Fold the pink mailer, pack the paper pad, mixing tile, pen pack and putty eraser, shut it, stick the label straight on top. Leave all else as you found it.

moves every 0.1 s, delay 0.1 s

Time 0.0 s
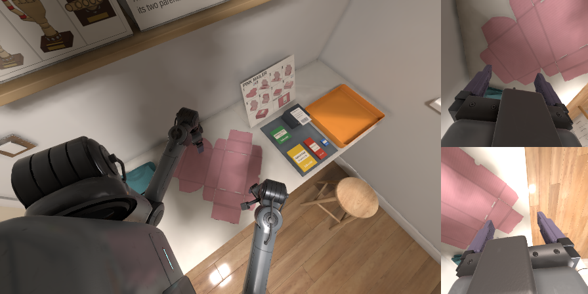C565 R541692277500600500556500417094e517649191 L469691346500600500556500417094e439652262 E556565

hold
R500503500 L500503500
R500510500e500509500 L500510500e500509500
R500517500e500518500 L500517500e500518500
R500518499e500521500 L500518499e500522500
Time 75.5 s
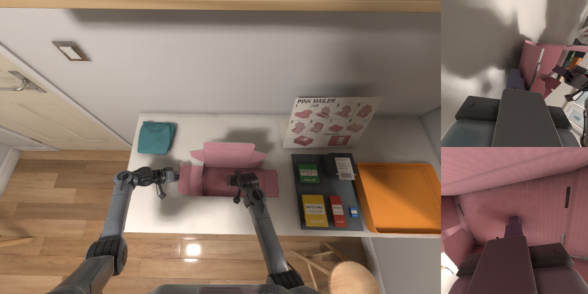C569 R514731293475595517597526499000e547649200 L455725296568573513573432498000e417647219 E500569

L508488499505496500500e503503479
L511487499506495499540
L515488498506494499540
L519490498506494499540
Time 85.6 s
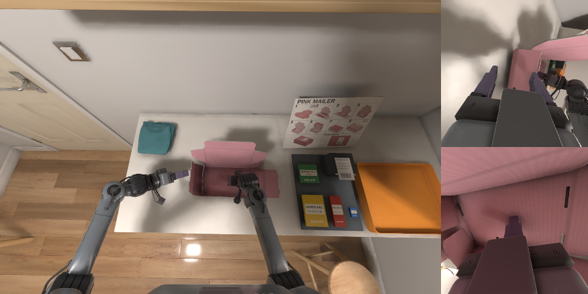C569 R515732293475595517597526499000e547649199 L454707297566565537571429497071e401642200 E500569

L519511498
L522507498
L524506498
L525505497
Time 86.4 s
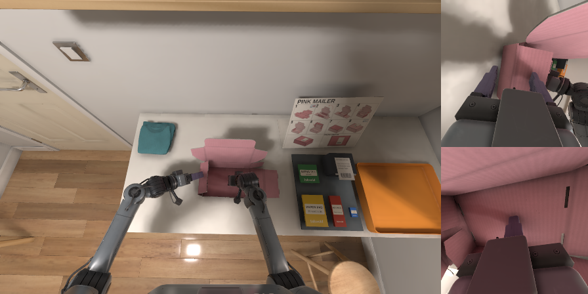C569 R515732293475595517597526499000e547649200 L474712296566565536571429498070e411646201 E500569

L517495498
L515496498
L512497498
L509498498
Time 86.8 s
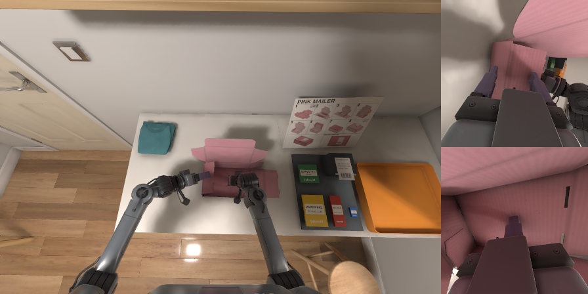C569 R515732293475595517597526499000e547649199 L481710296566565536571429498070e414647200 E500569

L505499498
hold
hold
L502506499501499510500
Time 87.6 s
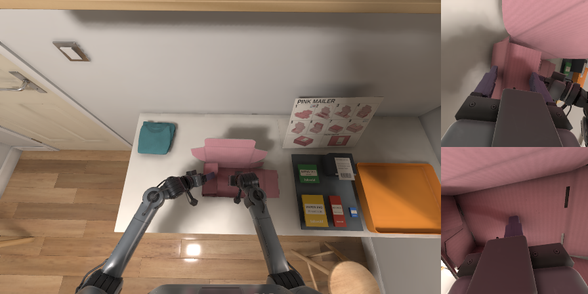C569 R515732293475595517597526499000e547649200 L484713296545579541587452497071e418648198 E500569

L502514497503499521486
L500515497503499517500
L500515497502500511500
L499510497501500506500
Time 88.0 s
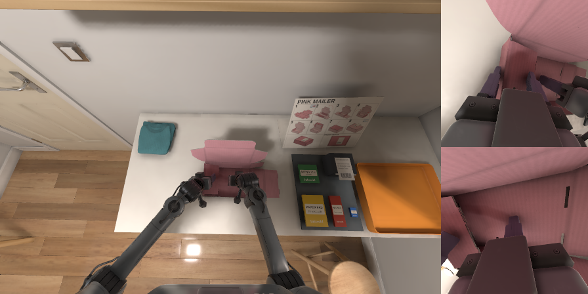C569 R515732293475595517597526499000e547649199 L484719296521586546597478497057e418648202 E500569

hold
hold
L500502498
L500503498500500501492
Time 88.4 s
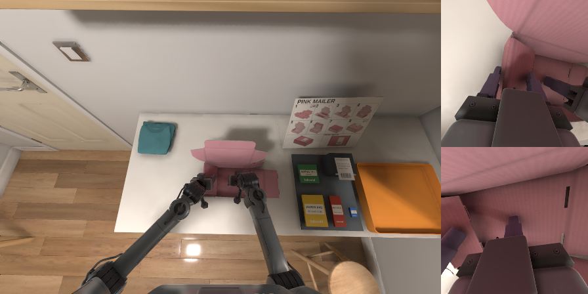C569 R515732293475595517597526499000e547649199 L484720296518587546598481497057e418648203 E500569

L499507498502500505500
L498511498504500509483
L497512498504499509500
L496512498504499508476
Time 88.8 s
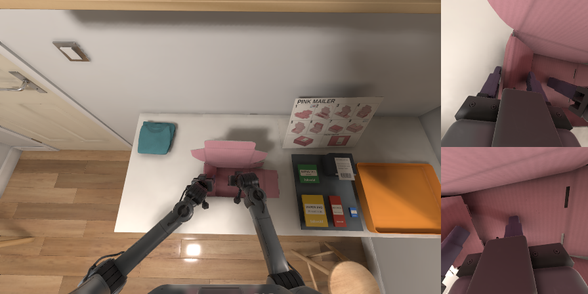C569 R515732293475595517597526499000e547649199 L484723296511586550599489496051e418649207 E500569

L497513498504500507500
L500514497503501505493
L497510498501500503495
L498506498500500501490
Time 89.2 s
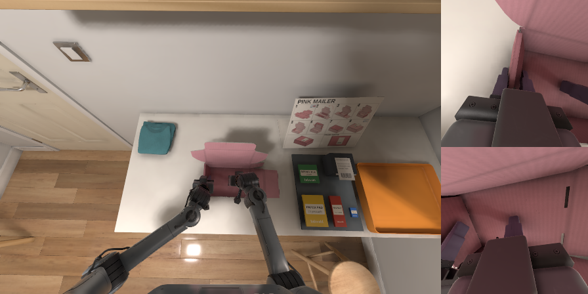C569 R515732293475595517597525499000e547649199 L481727296503584554600499497028e419649210 E500569

L497504498500500501490
L497504498500500501490
L498503498500500501490
L499503498499500502490
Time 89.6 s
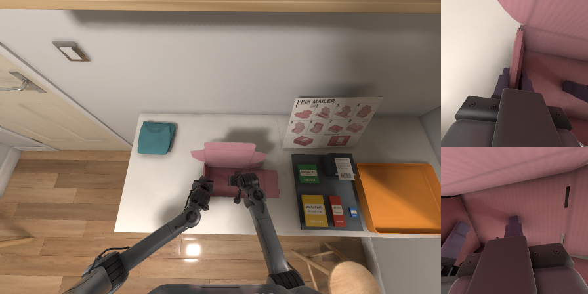C569 R515732293475595517597526499000e547649199 L480727296503584555600498496021e418648209 E500569

L499503498499500505490
L498501498500500507490
L497500498500500507490
L500500498500500506493
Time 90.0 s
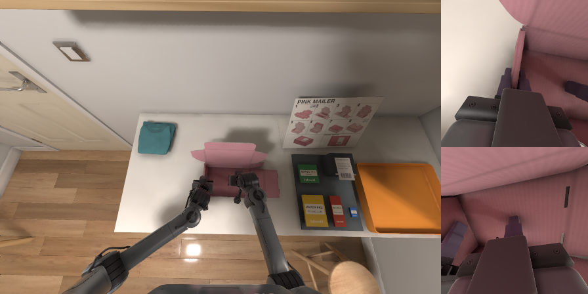C569 R515732293475595517597525499000e547650199 L479727296499584555600503496014e418649211 E500569

L501501498499499497493
L502501498499499491493
L500501498500500498493
L499500498500500507494
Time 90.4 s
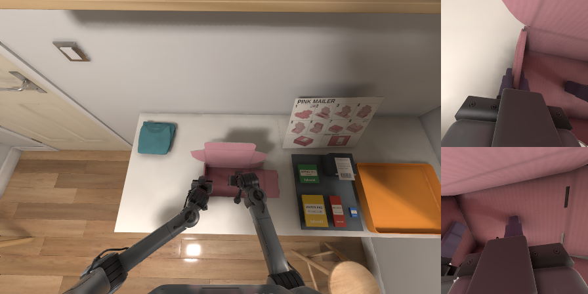C569 R515732293475595517597525499000e547649199 L479727296503584554600499497013e418648209 E500569

L498500498500500508494
L498500498500500505500
L500500498499500501500e499499505
L501500498499500497500
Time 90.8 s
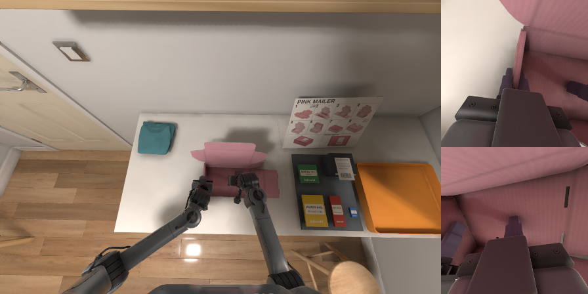C569 R515732293475595517597526499000e547649199 L479727296500584555600503496013e417648210 E500569

L501500498499500498500
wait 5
L501501498499500500507
L501502498
L501504498
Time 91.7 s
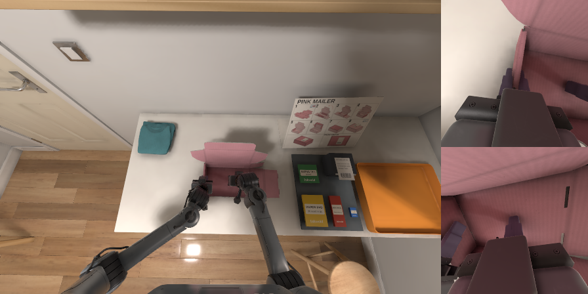C569 R515732293475595517597525499000e547649200 L479727296502584555600500497013e417648210 E500569

L501506498
L500509498
L500511498
L500513498
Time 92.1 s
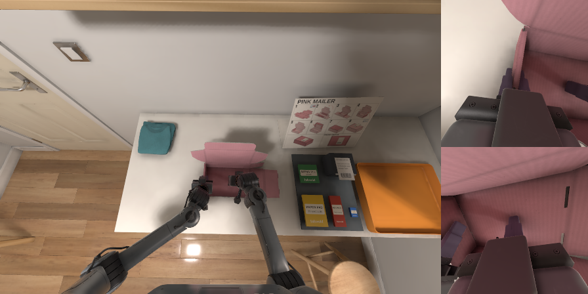C569 R515732293475595517597525499000e547649200 L479727296502584555600500497014e418648210 E500569

L500514498
L500515498500500500507
L500515498500500500507
hold
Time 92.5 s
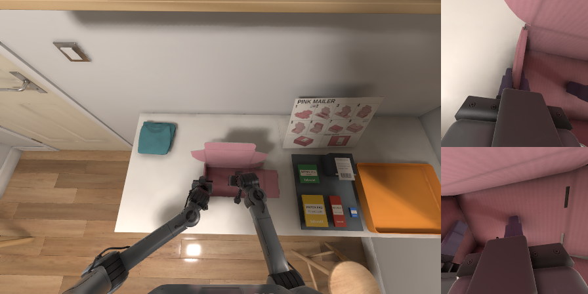C569 R515732293475595517597525499000e547650200 L479729296501584554600500497014e418649210 E500569

hold
hold
hold
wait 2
L500506498501501500490
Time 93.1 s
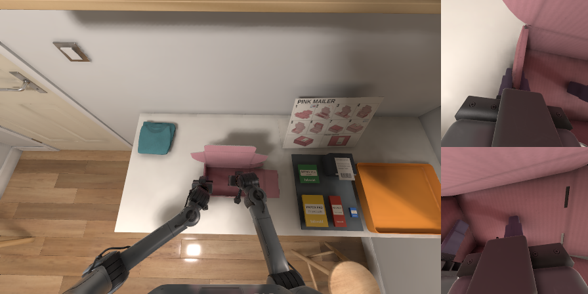C569 R515732293475595517597525499000e547650200 L479729296501584554600500497014e418649210 E500569

L500502498501501500510
L500501498
hold
L501503498501500500503
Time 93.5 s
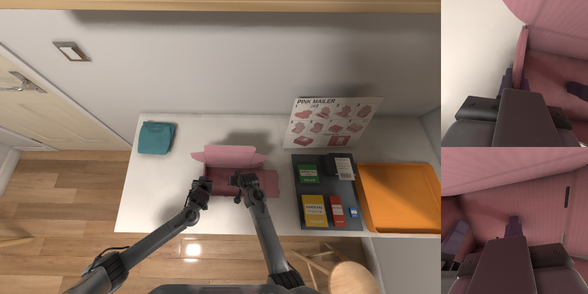C569 R515732293475595517597525499000e547649199 L479729296502584554600500497018e418648210 E500569

L500506498
L500509498
L500511498
hold
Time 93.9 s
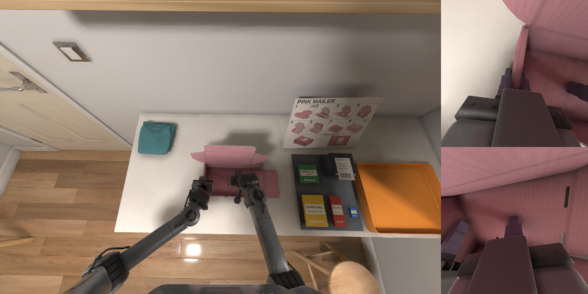C569 R515732293475595517597525499000e547649200 L479729296502585553600500497017e419649210 E500569

L500510498
hold
hold
hold
hold
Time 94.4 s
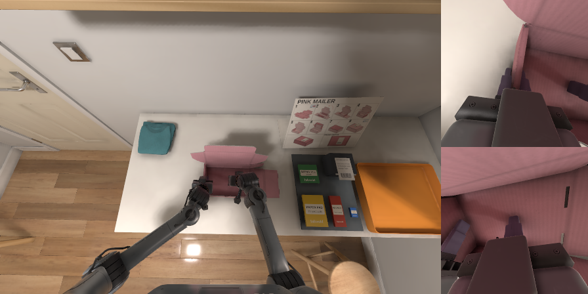C569 R515732293475595517597525499000e547650200 L479729296502585552600500497017e419649210 E500569

R503512495 L500507498503500501512
R502508497 L500504497
R502503498 L500502497
R501497499 L500500498502500500500
R501486499 L501500498
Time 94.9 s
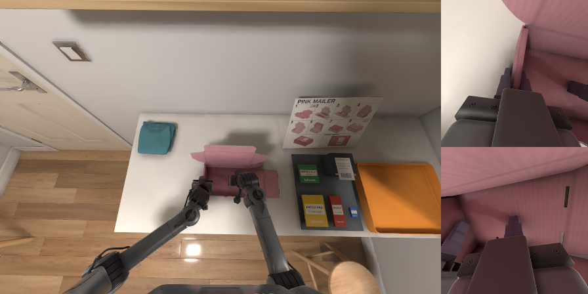C569 R515731293476596516597525498000e547649200 L479728295502585553600500496029e418648210 E500569

R500474500 L501497499
R500466501 L500482500
R500463501 L499464501
R499463500 L499454501e484495504
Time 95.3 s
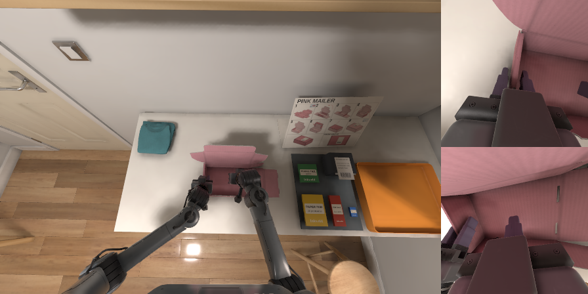C569 R515717293476596517597524499000e548649196 L479720295502584554600500496029e415648209 E500569

R503466500 L503453500499500499472e487496507
R524478497505501497500 L519470499491501495500e511503496
R546489493511501494500 L535490498483503491500e543512481
R561495489513502493500 L543500494480503489500e568513474
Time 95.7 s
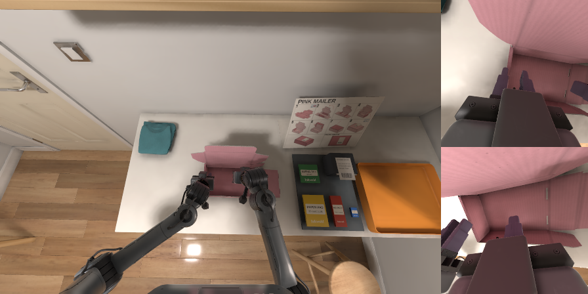C569 R525706291481595525598520499000e554649189 L487706295509590542600492495026e421649207 E500569

R564495490514503493500 L540502494479503489500
R563495491515503492500 L532501496482503491500
R564494492516502492500 L525500496486503493500
R564495493516502492500 L514500497493501496500
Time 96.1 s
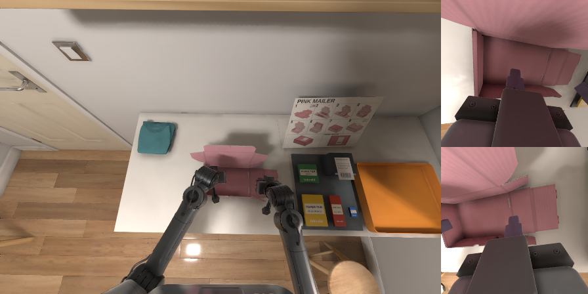C569 R554703287493588546600509499000e565643172 L502707293524596516597477494000e450650202 E500569

R561496497514502493500e526486477 L504501499498500499500
R546500508507501501500e538496501
R531503519500499510500e550504527
R521506527493497516500e555507549
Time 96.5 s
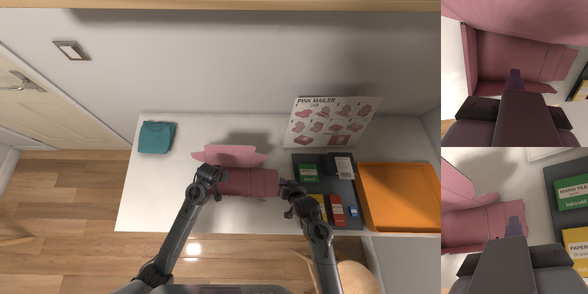C569 R575702290492582556599510499000e581641172 L503707292525596514597476495000e452650202 E500569

R513509529489495520500e548508566
R509509531486495522500e534507575
R504509532485495524500e527500581
R500509534486495524500e530489582
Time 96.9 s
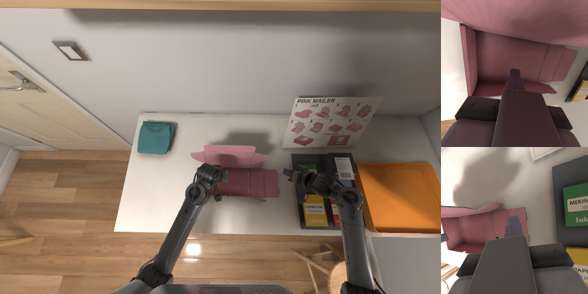C569 R579706304461583539591542501000e598643203 L503707293525596515597476495000e452650202 E500569

R497508531487495521500e527481577
R494508526488495518500e517478570
R485508520493497511500e505485548
R477507514
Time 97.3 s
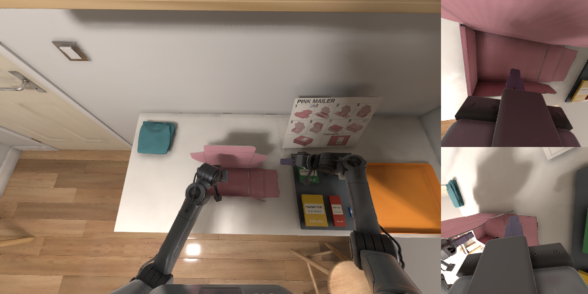C569 R575710316438575524577564498000e605635231 L503707293525596515597476495000e452650202 E500569

R481506506
R493503502500500500500
hold
R501500500
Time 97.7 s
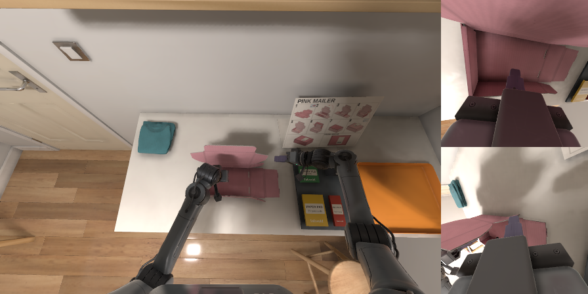C569 R571711318438575523577564498000e603636233 L503707293525596514597476495000e452650202 E500569

hold
hold
R500501500 L500500501
hold
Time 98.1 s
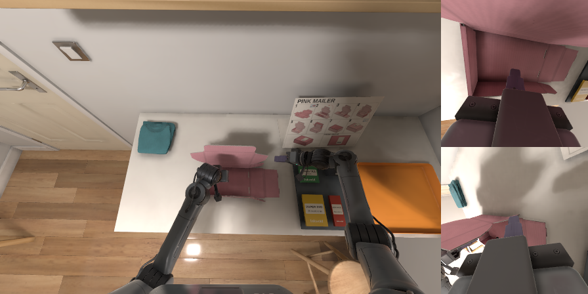C569 R570711317438575523577564498000e603636233 L503707293525596514597476495000e452650202 E500569

hold
R499500500
hold
hold
Re504498500
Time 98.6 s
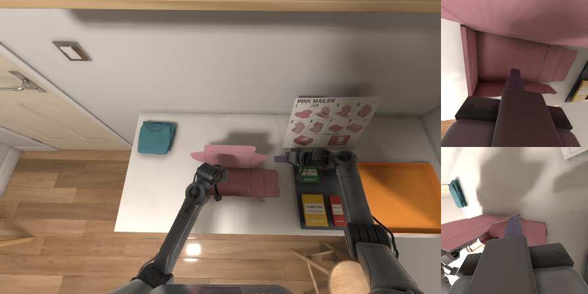C569 R570711317438575523577564498000e603636233 L503707293525596514597476495000e452650202 E500569

Re511493500
Re515490501
Re516489501
Re516488502
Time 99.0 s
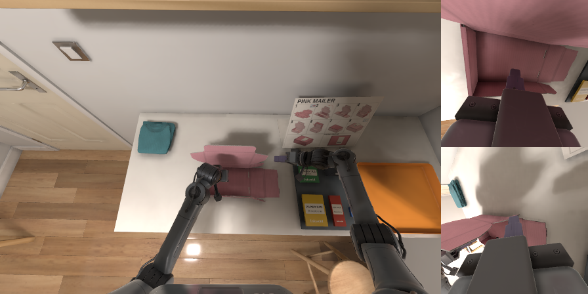C569 R570711318438575523577564498000e609632234 L503707293525596514597476495000e452650202 E500569

Re515487503
Re514487503
Re513488503
hold
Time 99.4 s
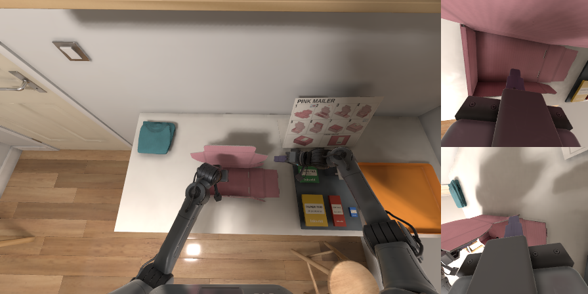C569 R570711317438575523577564498000e615627235 L503707293525596514597476495000e452650202 E500569

hold
R500501499
hold
hold
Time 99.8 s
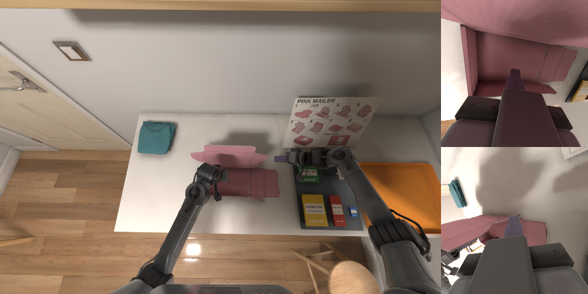C569 R570711317438575523577564498000e615626235 L503707293525596514597476495000e452650202 E500569

R491503500 L500511500
R483506500 L500524500
R486505500 L499534500
R496502500 L499539501
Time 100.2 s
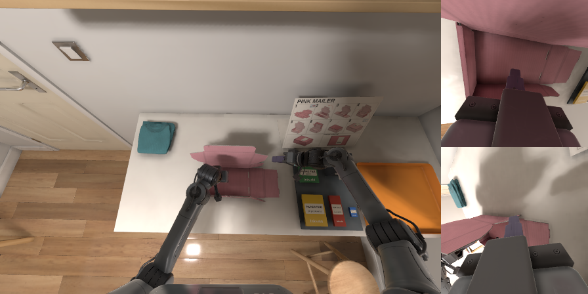C569 R566713317438575523577564498000e613628235 L503714293525596514597476495000e452650203 E500569

L501537500
L500531499
L499520500
R498503501 L499512500
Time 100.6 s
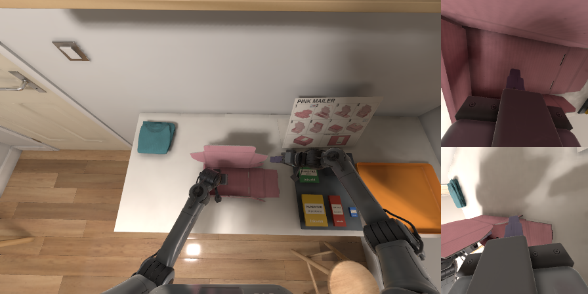C569 R565713317438575523577564498000e613628235 L503729293525596514597476495000e453650207 E500569

R487517506 L499512497
R474531510 L497515495
R470533510 L496514494
R477528507 L496514494
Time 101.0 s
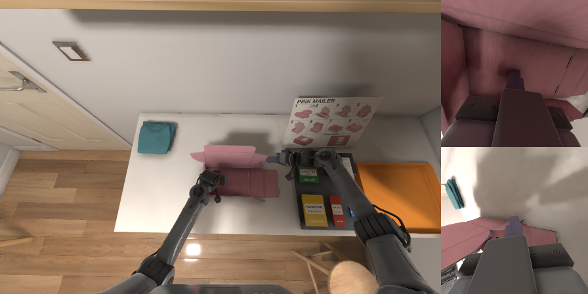C569 R558723320438575523576564498000e603632242 L503732293526595515597475495000e453650206 E500569

R487516496
R496506484 L496514494499499501500
R505501475501501497500 L496514495
R504498473502502496500 L497514496
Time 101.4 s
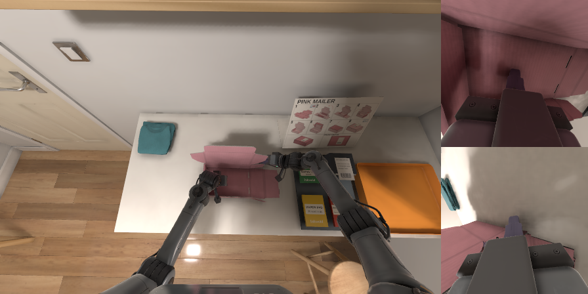C569 R554728318439575523577564498000e603634237 L503732293526595515596474495000e453650206 E500569

R503497474504504498500
R501497478507505498500e517501461
R498497478507505489500
R492497477506504480500
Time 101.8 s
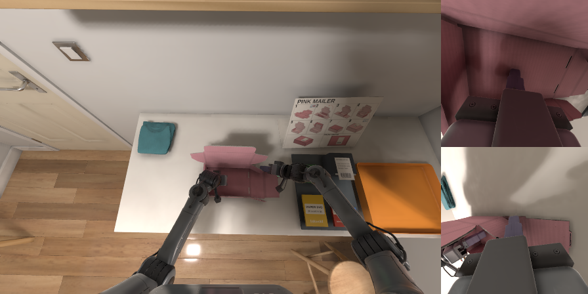C569 R555727307445577533581558498000e610635220 L503732293526595514597474495000e453650207 E500569

R484496478501501472500e502501485 L498514495
R478496479495499467500e490506506
R475495485492499469500
R471496488491499475500 L498514494
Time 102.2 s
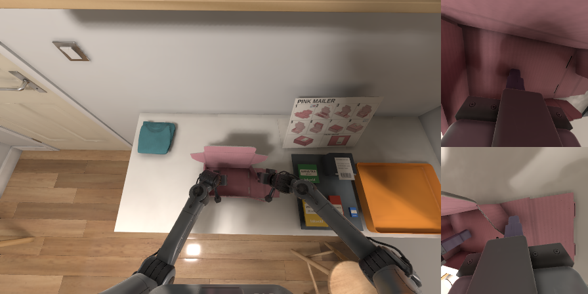C569 R548726298483593532598519497000e606638219 L503732293526596514597475495000e453650207 E500569

R470497495497499484500
R472499499506499493500 L498514493
R476500503509500498500
R477500508509500499500 L497515493
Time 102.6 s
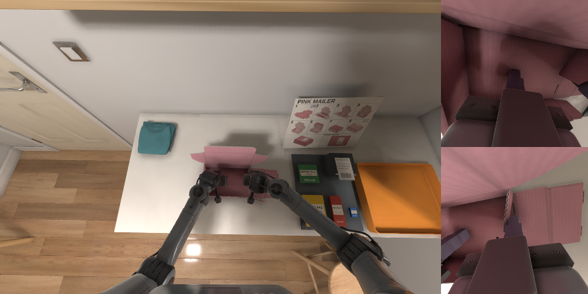C569 R536725296501594533600500497000e600640226 L503732293526595515597474495000e453650206 E500569

R479500513507500500500e492498520
R484500514504500500500e490499518
R489500513503500500500e491501512
R493500509502499500500e494501507
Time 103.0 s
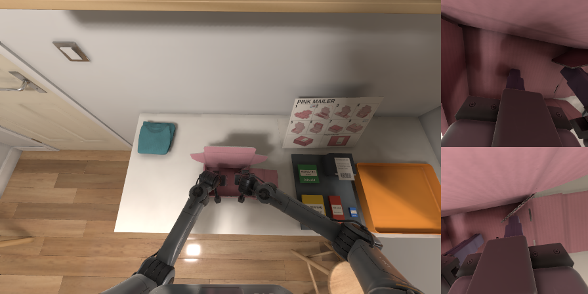C569 R527725302502591541600499496000e595640233 L503732293526595515597474495000e453650206 E500569

R497501504
hold
R500500499
hold
